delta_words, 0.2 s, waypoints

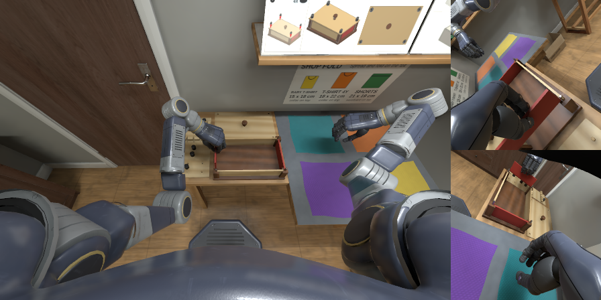R 471 552 368, 1 100 0, -96 0 28, 15, tips 15 32 124, 21 62 125, 3 62 125, -13 62 122, -27 64 109. L -42 591 339, 6 100 4, -97 5 24, 0, tips 15 -39 124, 20 -55 126, 4 -53 125, -12 -48 121, -28 -50 110. Base. Head 0 60. Camera 725, 0 87 50, 100 0 0

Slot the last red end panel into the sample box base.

R right 0t500501500i500500500m500500500r500500500l500500500 L away 2 tipnear 1t499467483i499524488m500505498r501506497l500499500 B500500500 E500500
